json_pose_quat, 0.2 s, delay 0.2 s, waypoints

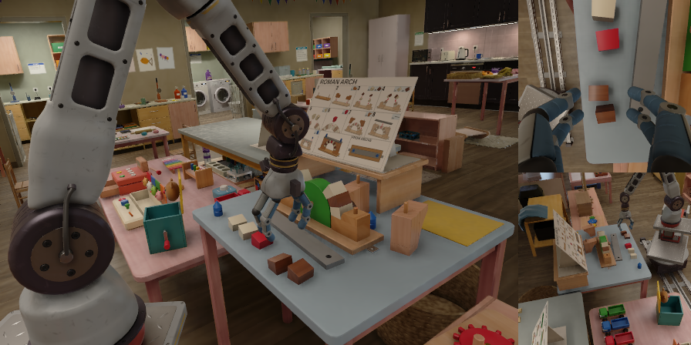R 577 -324 107, 14 8 -99, 53 -85 1, 67, tips 18 -42 147, 18 41 146, -18 42 146, -18 -41 146. Base. Camera -126 -319 472, 95 5 -31, 2 -100 -9
{"arm": {"position": [0.577, -0.324, 0.107], "rotation": [0.020, -0.957, -0.277, -0.079], "gripper": 0.067, "thumb": [0.018, -0.042, 0.147], "index": [0.018, 0.041, 0.146], "middle": [-0.018, 0.042, 0.146], "ring": [-0.018, -0.041, 0.146]}, "base": [0.000, 0.000, 0.000]}

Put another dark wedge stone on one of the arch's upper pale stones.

{"arm": {"position": [0.566, -0.313, 0.077], "rotation": [0.031, -0.955, -0.276, -0.108], "index": [0.018, 0.042, 0.146], "ring": [-0.018, -0.042, 0.146]}}
